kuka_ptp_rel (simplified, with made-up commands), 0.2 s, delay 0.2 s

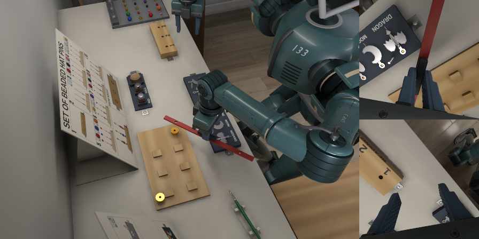R joints 130 74 -110 122 -71 100 -15, 347 -314 132, 1 0 -100, -89 46 -1, 60. L joints 115 40 -107 111 -73 82 22, 414 142 86, 2 -2 -100, 72 70 0, 11. Torso joints 246. Base. Camera 612 661 843, -14 -61 -78, -97 25 -3

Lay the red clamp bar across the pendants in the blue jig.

L: PTP_REL {A1 -1.85, A2 -7.18, A3 2.04, A4 -4.59, A5 -0.06, A6 0.72, A7 -8.15}
L: GRIP(8.4)
